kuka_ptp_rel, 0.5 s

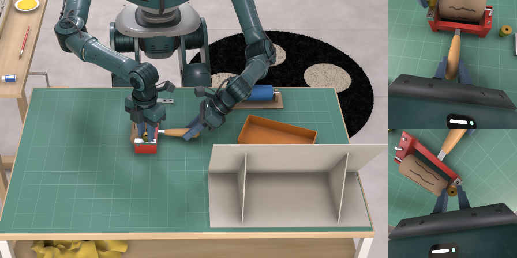R joints 85 12 -81 56 -99 94 88, 588 -80 70, 0 0 -100, 70 71 0, 23. L joints 44 17 -31 78 -108 85 -70, 540 43 19, 4 -70 -72, -97 13 -18, 25. Torso joints 343. Base. Camera 1905 -113 1344, -72 9 -69, 11 99 2

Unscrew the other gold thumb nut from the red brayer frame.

R: PTP_REL {A1 0.84, A2 0.56, A3 -1.81, A4 0.63, A5 1.83, A6 -1.22, A7 -59.44}
R: GRIP(0.5)
L: GRIP(0.3)
